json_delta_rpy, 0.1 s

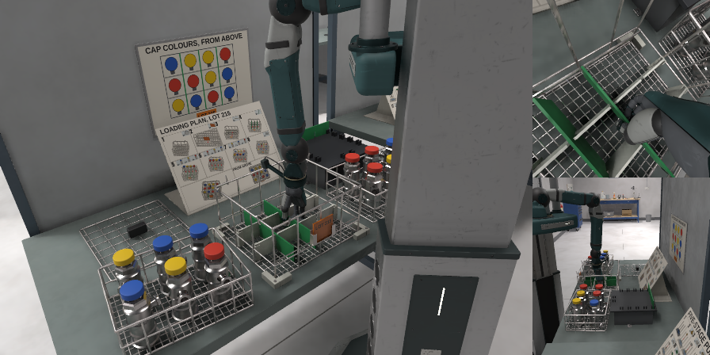R 95 373 790, -47 39 -79, 63 -49 -61, 0, tips 20 61 114, 23 71 97, 5 73 103. Base. Camera -835 268 1443, 87 14 -46, 13 -99 -6

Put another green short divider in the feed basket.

{"arm": {"position": {"x": 0.1, "y": -0.4, "z": -1.9}}}
